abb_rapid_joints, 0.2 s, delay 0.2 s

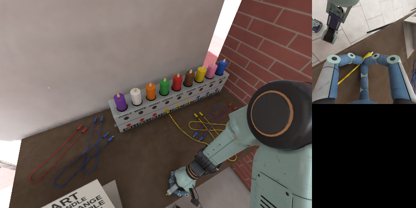R joints -27 37 136 49 33 -117, 126 215 8, -54 26 -80, 1 95 30, 6, tips 0 -12 132, 8 5 130, -10 7 131. Torso joints 270. Base. Head 30 51. Camera 39 248 714, 54 32 -78, 51 -86 0
MoveAbsJ [-26.7,37.2,135.8,49.1,33.5,-116.6], vmax, fine, tool0;
g_MoveTo 6.0;
Set_thumb [0.0,-11.6,131.6];
Set_index [8.2,4.9,130.2];
Set_middle [-9.9,6.7,131.1];
Set_torso [270.3];
Set_base [0.0,0.0,0.0];
Set_head [30.4,51.0];

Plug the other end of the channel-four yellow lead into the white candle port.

MoveAbsJ [-27.0,33.4,136.9,46.4,35.5,-113.1], vmax, fine, tool0;
g_MoveTo 0.0;
Set_thumb [0.0,-7.6,129.6];
Set_index [3.9,2.1,128.8];
Set_middle [-5.4,2.8,128.7];
